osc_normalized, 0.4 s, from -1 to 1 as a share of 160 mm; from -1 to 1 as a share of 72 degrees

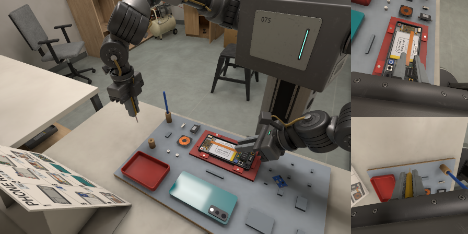R 636 -206 139, 0 0 -100, -94 -35 0, 14. L 464 99 62, 21 -74 -64, -96 -27 0, 16. Camera 849 308 552, -45 -61 -65, -74 66 -10

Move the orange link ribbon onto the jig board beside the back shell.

[0.000, 0.000, 0.000, 0.000, 0.000, 0.000, 1.00, 0.002, 0.001, -0.081, 0.006, -0.003, -0.007, 0.71]
